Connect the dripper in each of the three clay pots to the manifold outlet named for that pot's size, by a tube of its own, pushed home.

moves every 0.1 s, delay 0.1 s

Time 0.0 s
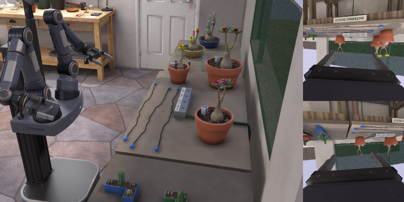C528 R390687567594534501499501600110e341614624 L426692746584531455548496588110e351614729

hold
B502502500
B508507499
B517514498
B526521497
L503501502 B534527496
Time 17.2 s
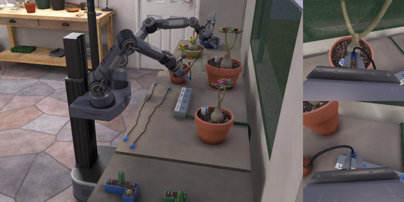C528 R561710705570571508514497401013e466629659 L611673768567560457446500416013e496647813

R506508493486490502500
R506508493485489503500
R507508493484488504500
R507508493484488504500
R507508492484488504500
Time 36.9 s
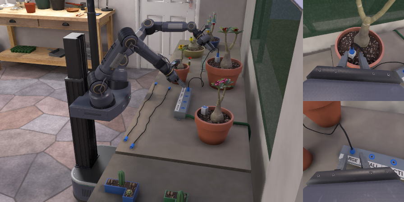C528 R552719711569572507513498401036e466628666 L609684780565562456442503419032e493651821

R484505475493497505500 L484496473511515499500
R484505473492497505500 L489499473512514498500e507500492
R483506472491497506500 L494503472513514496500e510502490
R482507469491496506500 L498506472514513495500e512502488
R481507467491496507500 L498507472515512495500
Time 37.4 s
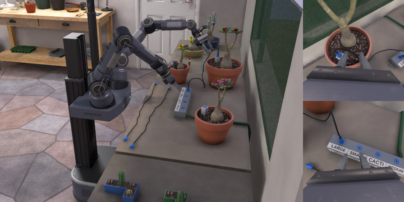C528 R544721698563578501519486403036e460625660 L603682767557568454425520437036e494649817

R480507465490496508500 L497508470515512496500
R479507465490495508500 L494510469515512497500
R479507464490495508500 L491512469515511498500
R479507462490495509500 L486514468516511499500
R479507462490495509500 L483517469516510500500
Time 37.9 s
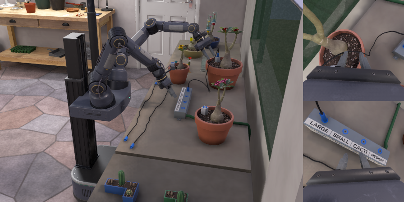C528 R534725681552585492530473408036e454624652 L601688752552576462416539463036e500647809

R480507464490495509500 L480521472516510502500
R481506464490495509500 L478525475516509504500
R481505466491495509500 L478530477517508505500
R481505465492495509500 L476534477518507505500
R482504467492495509500 L474537479517505505500e511504476
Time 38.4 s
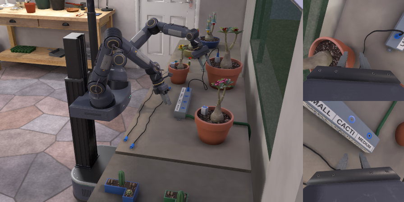C528 R524729662539590481543464417036e449624647 L591700738543588478410542491036e503645798

R482503467492495509500 L471540481517504505500e511504476
R483502470493495508500 L468537488516502503500e506500479
R484502472493496508500 L462534495515500501500
R485502475494496508500 L457529505513498499500
R486500477494496507500 L454525511512497499500
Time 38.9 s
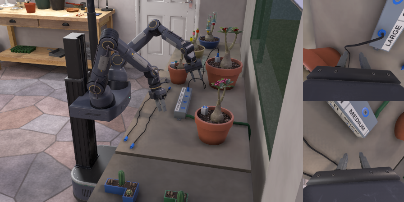C528 R515731646527592472556462427036e444624643 L576720730537593503407536507036e506644787

R485500475494496507500 L453521514511497499500
R485500473494496508500 L457517513511498500500
R482500467493495510500 L464512512511499502500e497496493
R478500460491494512500 L470506509511501503500e500499493
R474499455490494514500 L475502507512502505500
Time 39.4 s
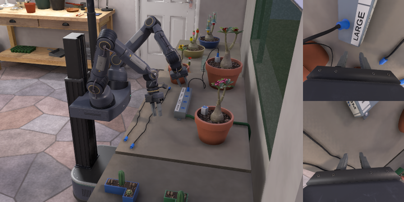C528 R507731631515592464567463436036e442624641 L554730736537590523407536511036e501638783

R473499453490493515500 L477499505513503506500
R474499454491493516500 L479498503513503507500
R473498453491493516500 L479498503514502507500
R473497454491493516500 L480498502514502506500
R473496454492493516500e500505491 L479497502515502506500
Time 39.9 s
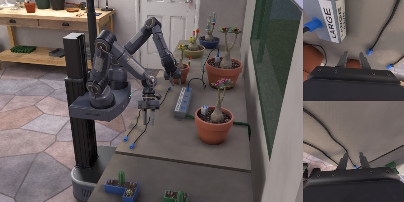C528 R494731607496586450583475450036e441625638 L542730738530586542405522522036e502638777

R473495454492493516500 L479496502515503506500
R474495456492493515500 L480496502515503506500
R476495460492494515500 L482496502514502505500
R480495467493495512500 L485497501511501504500
R486496478495497508500 L489498501508501503500
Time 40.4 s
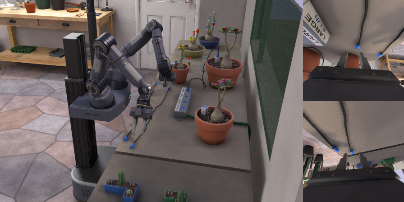C528 R481729584480575437593494464036e441627634 L532729739524575562405505530036e504641766

R492497489498498504500 L494498502504501502500
R497498496499499502500 L498499502
hold
R500499501
hold
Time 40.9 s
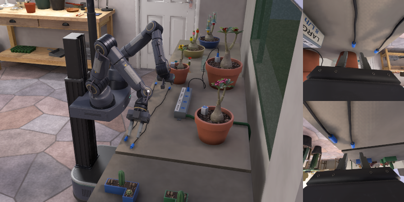C528 R477728577476571433594500467036e442628633 L529728739522571567405500532036e504641763

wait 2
R500499502 L499500501
R500499503 L499500502
R500499503
L500500502
hold
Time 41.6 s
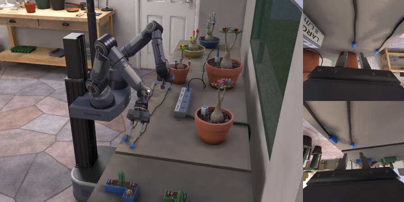C528 R477728578477571433594500467036e442628633 L529728740522571567405500532036e504641763

hold
R498502499500500500494 L500502503500500500494
R497506497500499500500 L501506505
R495515492500498499500 L502514509
R494522489500498499500 L503521512
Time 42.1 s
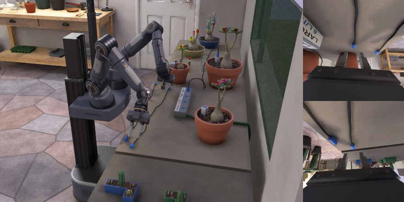C528 R477730576477571433595500468036e442628633 L530730741522571567405500532036e504642763

R495523490 L503523511
R497520494 L502520507500500500500e510513499
R498513498 L500514504
R499505500 L499507502
hold
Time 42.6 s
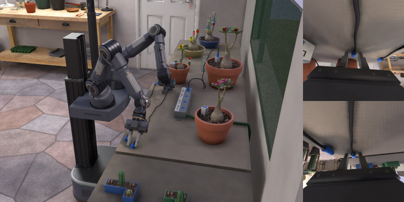C528 R475740573478571433595500469030e447633629 L531740744522570567405500532030e509647763

R500503501
hold
hold
R499503501501500499470 L499503501500500500470
hold
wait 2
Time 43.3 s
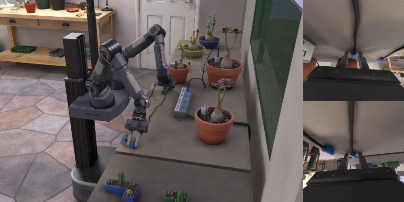C528 R475740573478570432595500469030e448633629 L531740744523570568405500532030e509647763

hold
hold
hold
hold
R502502500 L500502501
R503500500 L500500501
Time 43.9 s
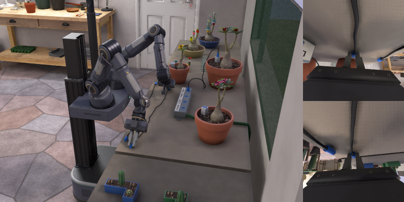C528 R474740573478571433595500469013e448633629 L531740744523570568405500532013e509647763

R503493500 L500493501
R502482500 L500483501
R503470500500501498500 L500473499498499499500
R507461500500504495500 L502467495496497496500
R514457499501507492500 L506466491493495494500
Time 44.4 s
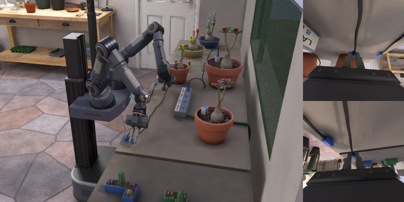C528 R476732572479572433595498468013e443630631 L532732744523571567405501531013e506643765

R521454497502509489500 L509466486491493491500
R525457498503511487500 L510471484489491490500
R526463498504512486500 L511477483488490490500
R527467500505511485500 L511481481487491490500e496495505
R527469502505511485500 L510484479486491489500
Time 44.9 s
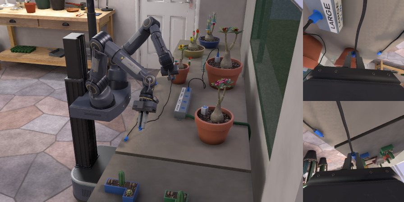C528 R488710571484579441585481451013e436625635 L537717736526579556403521514013e499636769

R527470505506511484500 L509485477486491489500
R527473508506511484500 L507486475486491490500
R528474510506510484500 L507487473486491491500
R530475512506510485500 L506488471485491491500
R530478513507510485500 L505491470485491492500
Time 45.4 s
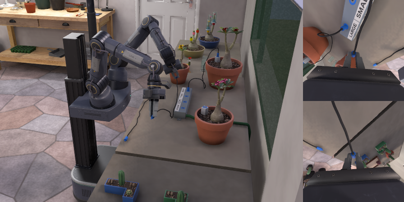C528 R503696574497588452566465433013e436625636 L541710722532586540408539491013e497634769

R531482514508510484500 L505494469484491492500
R530487514508510484500 L505498468484492492500
R531490515508510484500 L504500468484492493500
R531492515508510485500 L504502468484492494500
R530493514508509485500 L504503469483492494500e505505494
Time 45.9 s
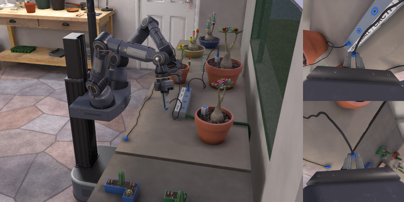C528 R520688581515592464541461417013e439626635 L544708705539589521418544465013e497634765

R531494513508509485500 L504503470483492494500
R532494513508510484500 L503503470483492494500
R532495513508510484500 L504502470483492495500
R531495513509509484500 L504502471482493495500
R531494512509509485500 L504501471482494495500
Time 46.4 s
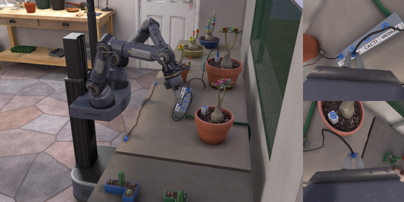C528 R536686587534590473515466407013e444628634 L547710689546589500429538441013e498636761

R531494512509509485500 L503501472482494496500
R531494512509509485500 L503500472482494496500
R531493511509509484500 L503499473481494496500
R531492511509509484500 L503498473481494496500e502504496
R531492512510508484500 L504498474481494497500
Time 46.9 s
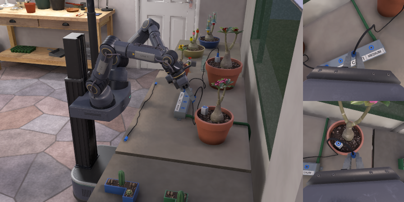C528 R553683593554582480492482402013e448630633 L549710673554581478439520423013e498636758

R529492511509507486500 L504498477483495497500
R526493509508507487500 L503497479484496497500
R519494507506506490500 L502497485488498498500
R510496505504503494500 L501497492493499499500
R504498503
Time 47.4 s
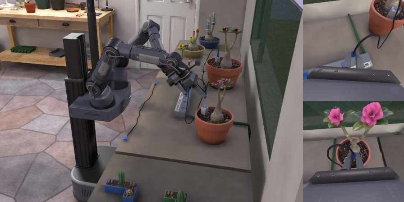C528 R566680597569571484478499402013e452632633 L551710662559571462445501417013e498637755

R501499501500500499500 L499499500499499500500
hold
hold
hold
hold
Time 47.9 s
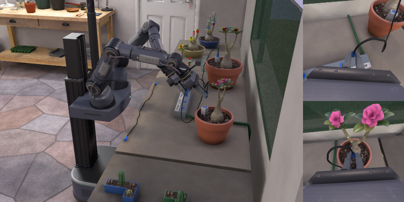C528 R567680597570570484478500403013e452633633 L551709662560570461446500416013e498638755

R498501504 L498502500
R498505507 L495505497
R498513513 L491513493499501499500
R498520518500501500500 L488520489
R498523517 L488523490
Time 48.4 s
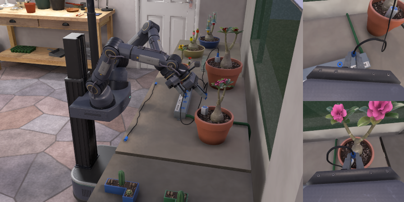C528 R567685600570570484478500403013e452632633 L549714660560570461445500416013e498638753

R498521514e501500499 L490520492
R498515509 L494514496
R498508505 L497508498
R499503504 L499503501
hold
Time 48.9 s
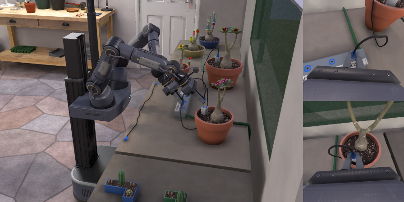C528 R566693605569570483477500403013e452631634 L545722656560570460445500416013e499641746

hold
L499499501
R499499501
R500503500 L499503500
R502506500500499499500 L500506500501500500500
R502507500 L500507500
R501505501 L500505500
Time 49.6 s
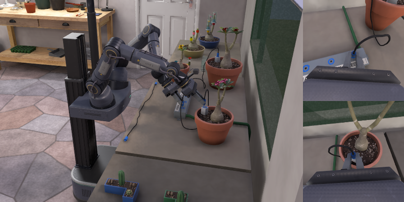C528 R567695605570570484478500403013e453632633 L545724656560570461445501416013e499642745

R500503501 L500504500
R500502501 L501503501
R501502500 L501502500
R502502500 L502502500
R503502500 L503502499
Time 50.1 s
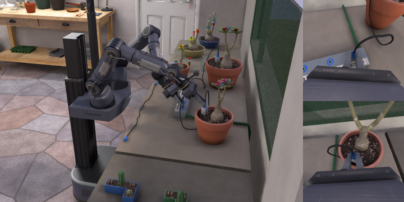C528 R568697605570569484478500403013e454633633 L546725655560570461445501416013e499643744

R503502500 L503502499
R501502501 L502502500
R500503501 L501504501
R498505501 L500505501
R498506501 L499506502
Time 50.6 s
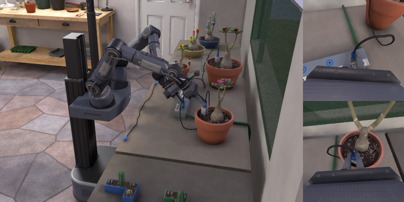C528 R569697604571569484478500403013e455633633 L546726655560570461445501416013e500643744

R498507501 L499507502
R498508501 L499508502
R498508501501500502500
hold
L499507501
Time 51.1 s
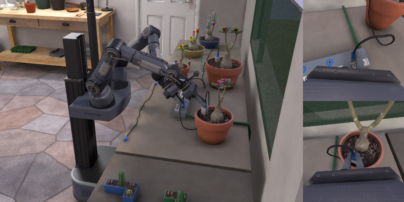C528 R568697605572568484478500403013e454633632 L546726655561569460445500416013e500643743

hold
R498508501
R499512501501500503500 L499511501501499502500
R499517501501500504500 L499515501502500503500e507510497
R500523500501500505500 L500519500502500504500
R500530500501500507500 L500523500503500505500
R500532500502500507500 L500525500
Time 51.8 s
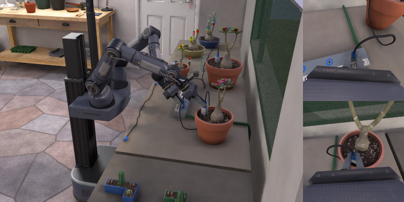C528 R568698605571568483477500403013e455634632 L546726655561569461446500416013e501645743

R500532500 L499525500
R500528500 L499522500
R500527500 L499520501
R500521500 L499516501
R500514500501500504500 L499510501502501503500
R499508500501500503500 L499506501501500502500
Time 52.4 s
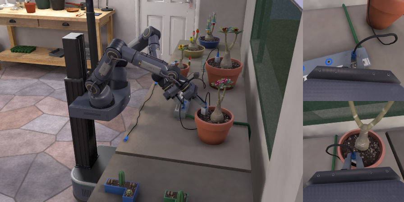C528 R568699605571569483477500403013e456634632 L546728655561569461446500416013e501645743

R499502500501500501500 L499502501501500501500
R499500500 L499500501
R499499501 L499498501500500500500
hold
R499498501
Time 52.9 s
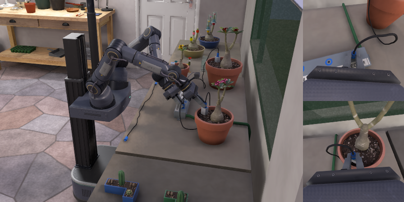C528 R568699605570570484477501403013e455634633 L546728655560570461446500416013e500645743

hold
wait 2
R499498501499500499519 L499498501500500500519
hold
hold
R499498501500500500500
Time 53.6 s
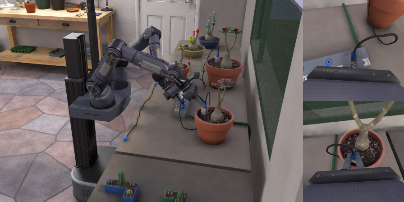C528 R568699605570570484477500403013e455634633 L546727655560570461446500416020e500644743

hold
R499500501
hold
R498499502 L498499502
R495496503 L495496504
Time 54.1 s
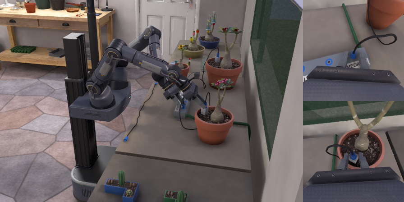C528 R568699604570570484477500403032e455634633 L546727655560570461446500416032e500644743

R488489504 L490489507
R482485504499499501504 L485484511501501500504
R476486505498498503500 L482485517503502500500
R473492504496496506500 L482490521506503501500
R471502502493493509500 L483497526511504503500
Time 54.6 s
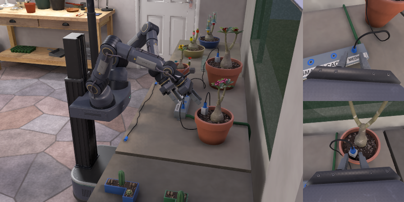C528 R560694606568571484479498402036e448630634 L540722660559571462444503417036e497639748

R470510500491491512500 L485504529514506503500
R468515499490491514500 L487507531516507504500
R468515499490490515500 L487508533516507504500
R469516499490490515500 L487507533516508504500
R469515498491490515500 L487507533516508504500e503499513
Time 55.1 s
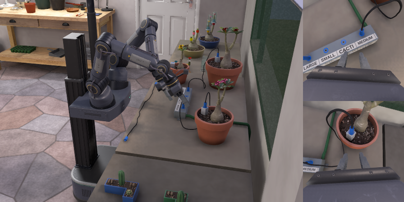C528 R545700605553582482498479402036e442626635 L533724676551583476434519427036e495635755

R469514499491490514500 L487507532516508505500e504500512
R468514498491490514500 L488506533516507505500e502500511
R468514497490490515500 L488505534516508505500
R468513497491490515500 L488505534516508505500
R468513497491489515500 L488505534517508506500
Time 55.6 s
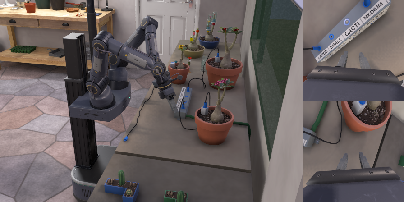C528 R529708604535590475523466409036e438625637 L527727692542591494423532445036e496634762

R467513497491489515500 L488504535517508506500
R468513496491489515500 L488503535516509506500
R468512497491490514500 L489503534516509506500
R468511497492490515500 L489503535516508506500
R468511496492489515500 L489502536516508507500
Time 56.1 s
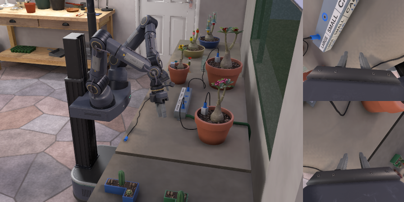C528 R512715601516592465549462422036e435623638 L521729710532593516412536469036e495633766

R469510495492489515500 L489501535516509507500
R469510496492489515500 L489501535516509507500e503502505
R468510496492489515500 L489500535516508507500
R468510495492489515500 L489500535516508507500
R468510495492489515500 L489499535516509507500
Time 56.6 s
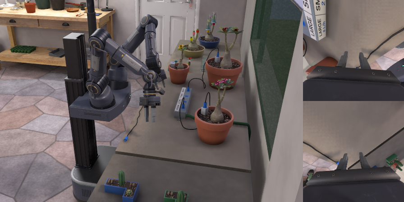C528 R496720599500589454573469439036e434623639 L516730728525589538405530493036e495632770

R469509496492489515500 L490499536516509508500
R469508496492489515500 L490498536516508508500
R469507495493490515500 L490498535516508508500
R468507495493489515500 L490497535516509508500
R469507495493489514500 L491496534515509508500
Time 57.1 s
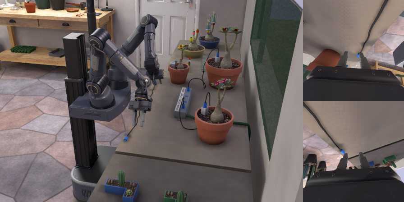C528 R480725596487580441590484459036e433622639 L511730746521578558402515515036e495632771

R472506496494490513500 L491496531514507507500
R476504497495492512500 L492497527512506506500
R484503498496495508500 L495498518508504504500
R491501499498497504500 L498499510505502502500
R496500500 L499499504
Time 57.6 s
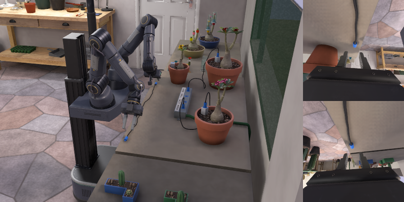C528 R468728594482571432596499474036e434622639 L507728759520568571404500527036e495632772

hold
hold
hold
R499502499500499500494 L499503502499500500494e504503503
R497506496 L499507505499499500500
R495515492500498500500 L500515509500498500500
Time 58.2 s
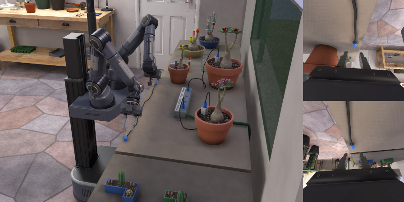C528 R468729593482571432597500475036e434623639 L507729760520567571404500527036e496633772

R494522488500498500500 L501521512500498500500
R496524490 L501524511
R498521493 L500521508
R499513498 L500513504
R499506500 L499507502
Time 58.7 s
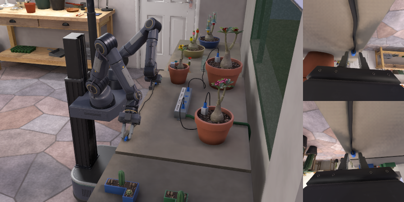C528 R466740588483571432597500477030e442627635 L508739764518567572403500525030e502638771

R499503501
hold
L500503501499499500500
hold
R499503501501500500470 L500503501499500500470
hold
